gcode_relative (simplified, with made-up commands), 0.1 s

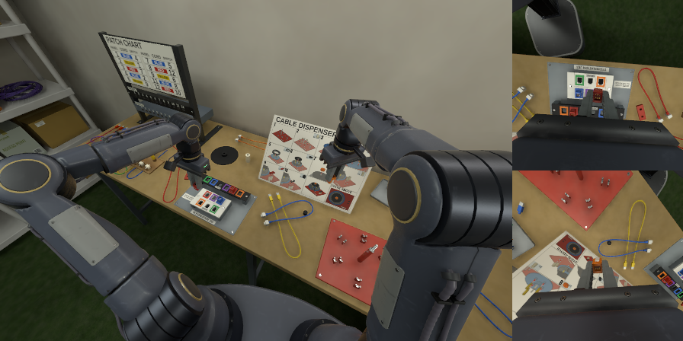R 505 -132 226, 0 0 -100, -53 85 0, 16. L 423 324 160, -12 4 -99, 26 97 0, 16. Base. Camera 50 19 692, 67 15 -73, 22 -97 0

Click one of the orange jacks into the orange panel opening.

T1 G91 G1 X-0.3 Y11.0 Z-2.9 A0.0 B0.0 C6.3 S0.2
T2 G91 G1 X11.1 Y0.1 Z-14.9 A0.0 B0.0 C0.0 S0.2
